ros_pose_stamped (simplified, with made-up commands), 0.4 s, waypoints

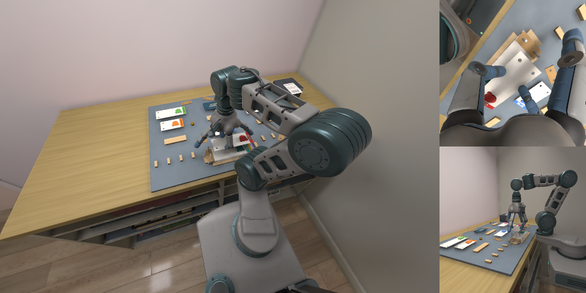R 392 7 1050, 1 -1 -100, 100 -1 1, 43, tips 0 -31 157, 116 0 144, 0 30 157, -116 0 145. Base. Head -17 53. Camera 11 142 1545, 58 -17 -80, -29 -96 0
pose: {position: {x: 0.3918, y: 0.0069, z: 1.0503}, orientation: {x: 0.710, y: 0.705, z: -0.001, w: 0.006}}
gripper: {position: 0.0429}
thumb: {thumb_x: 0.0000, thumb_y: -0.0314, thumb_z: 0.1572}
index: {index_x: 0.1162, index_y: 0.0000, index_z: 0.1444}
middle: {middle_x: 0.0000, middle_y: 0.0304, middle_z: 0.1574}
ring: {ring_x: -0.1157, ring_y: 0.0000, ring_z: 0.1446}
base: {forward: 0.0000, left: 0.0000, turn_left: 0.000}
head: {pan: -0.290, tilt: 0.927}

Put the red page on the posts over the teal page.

pose: {position: {x: 0.3756, y: 0.0375, z: 1.0489}, orientation: {x: 0.713, y: 0.701, z: -0.003, w: 0.002}}
gripper: {position: 0.0280}
thumb: {thumb_x: 0.0000, thumb_y: -0.0301, thumb_z: 0.1569}
index: {index_x: 0.1159, index_y: 0.0000, index_z: 0.1446}
middle: {middle_x: 0.0000, middle_y: 0.0279, middle_z: 0.1565}
ring: {ring_x: -0.1158, ring_y: 0.0000, ring_z: 0.1445}
